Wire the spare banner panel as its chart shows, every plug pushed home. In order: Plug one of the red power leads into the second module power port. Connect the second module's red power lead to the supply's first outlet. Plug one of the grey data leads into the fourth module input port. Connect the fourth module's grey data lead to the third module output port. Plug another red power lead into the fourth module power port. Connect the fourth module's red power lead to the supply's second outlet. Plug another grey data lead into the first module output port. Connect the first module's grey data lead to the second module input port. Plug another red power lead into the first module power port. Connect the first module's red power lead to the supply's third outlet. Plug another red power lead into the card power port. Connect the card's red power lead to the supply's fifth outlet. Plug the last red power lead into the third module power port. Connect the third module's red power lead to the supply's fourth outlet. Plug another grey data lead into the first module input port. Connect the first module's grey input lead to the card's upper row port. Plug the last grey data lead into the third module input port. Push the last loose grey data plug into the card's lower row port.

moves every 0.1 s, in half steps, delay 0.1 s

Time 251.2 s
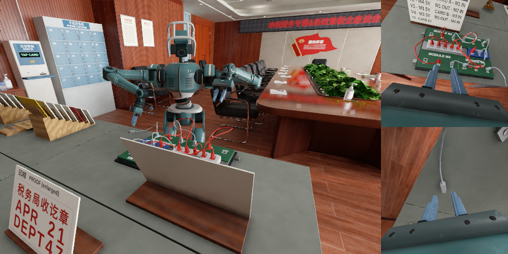C523 R401614536465593486537500407032e359535577 L535563494463569438414500551030e610551572

hold
hold
R498506501498502506500
R496514501495504515500
R494524498490508526500
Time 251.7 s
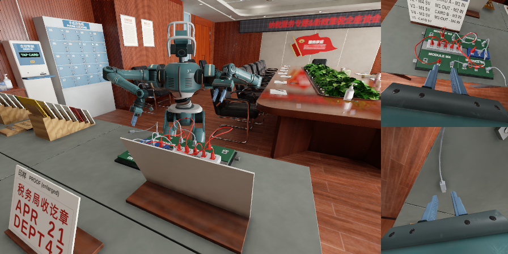C523 R401615536460591485536500407032e360536575 L535563494463569438414500551030e610551572

R492530498488510534500
R492534498488510538500
R492534498489510536500
R494530500490506526500
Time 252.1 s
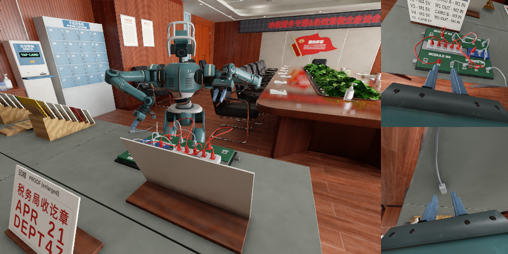C523 R399622535438576482528500404032e371541562 L535563494463569438414500551030e610551572

R498526501493504515500
R498520501498502508500
R500512500499500502467
R500506500500500500500
